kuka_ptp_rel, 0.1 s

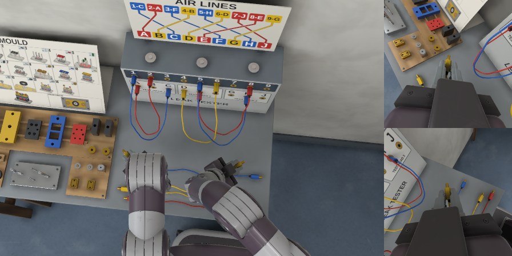R joints -51 38 23 101 114 -49 -17, 402 -13 171, 48 -51 -72, -79 -61 -9, 15. L joints 7 24 46 115 40 -49 6, 404 338 147, 47 54 -70, 77 -64 3, 15. Torso joints 784. Base. Camera 137 97 1487, 28 3 -96, 11 -99 0

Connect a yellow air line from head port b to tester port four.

R: PTP_REL {A1 -0.92, A2 -1.66, A3 -0.49, A4 0.77, A5 -1.55, A6 0.74, A7 -1.56}
R: GRIP(0.3)
L: PTP_REL {A1 1.87, A2 -2.28, A3 0.05, A4 1.55, A5 -5.27, A6 0.45, A7 -0.35}
L: GRIP(0.4)
